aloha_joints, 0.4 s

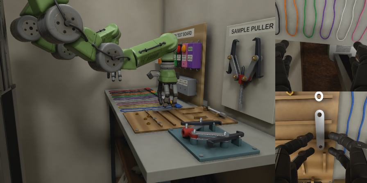R joints -21 19 26 61 131 134 66, 552 -12 40, 0 0 -100, 7 100 0, 30, tips 18 -23 146, 18 23 147, -18 23 147, -18 -23 147. L joints 27 -35 85 64 64 -153 127, 393 356 119, 0 0 -100, 0 -100 0, 126, tips 18 74 147, 18 -74 147, -18 -74 147, -18 74 147. Torso joints 777. Base. Camera 153 -828 259, 30 94 -18, 95 -31 -1
[0.468, -0.607, 1.482, 1.125, 1.116, -2.662, 2.219, 1.00, 0.018, 0.074, 0.147, 0.018, -0.074, 0.147, -0.018, -0.074, 0.147, -0.018, 0.074, 0.147, -0.373, 0.340, 0.449, 1.058, 2.278, 2.337, 1.152, 0.24, 0.018, -0.023, 0.146, 0.018, 0.023, 0.147, -0.018, 0.023, 0.147, -0.018, -0.023, 0.147, 0.777, 0.000, 0.000, 0.000]

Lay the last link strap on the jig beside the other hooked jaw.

[0.468, -0.608, 1.482, 1.125, 1.116, -2.663, 2.219, 1.00, 0.018, 0.074, 0.147, 0.018, -0.074, 0.147, -0.018, -0.074, 0.147, -0.018, 0.074, 0.147, -0.370, 0.367, 0.387, 1.040, 2.336, 2.248, 1.208, 0.23, 0.018, -0.022, 0.146, 0.018, 0.023, 0.147, -0.018, 0.022, 0.147, -0.018, -0.023, 0.147, 0.777, 0.000, 0.000, 0.000]
